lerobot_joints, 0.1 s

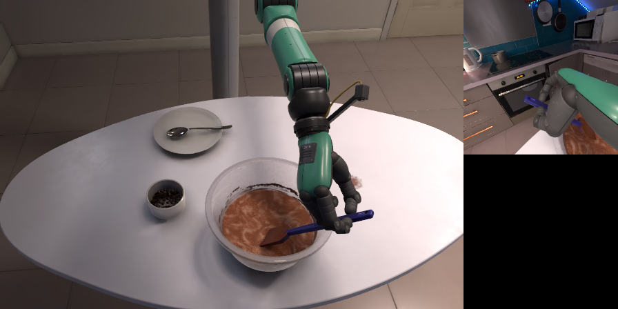R joints 30 47 51 2 -41 51, 897 -417 196, 65 19 -74, 37 -93 8, 4, tips 26 40 133, 30 72 136, 9 56 79. Camera 1110 -813 787, -57 39 -72, 57 82 0
{"j1.pos": 30.3, "j2.pos": 47.2, "j3.pos": 51.1, "j4.pos": 2.0, "j5.pos": -41.2, "j6.pos": 50.7, "grip.pos": 3, "thumb_x.pos": 25.6, "thumb_y.pos": 39.8, "thumb_z.pos": 132.8, "index_x.pos": 30.4, "index_y.pos": 71.5, "index_z.pos": 135.7, "middle_x.pos": 8.7, "middle_y.pos": 56.2, "middle_z.pos": 78.6}

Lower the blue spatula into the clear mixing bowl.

{"j1.pos": 30.9, "j2.pos": 46.5, "j3.pos": 50.7, "j4.pos": 3.2, "j5.pos": -40.7, "j6.pos": 49.0, "grip.pos": 0, "thumb_x.pos": 28.3, "thumb_y.pos": 57.1, "thumb_z.pos": 124.3, "index_x.pos": 30.4, "index_y.pos": 55.5, "index_z.pos": 126.5, "middle_x.pos": 8.7, "middle_y.pos": 55.9, "middle_z.pos": 79.2}
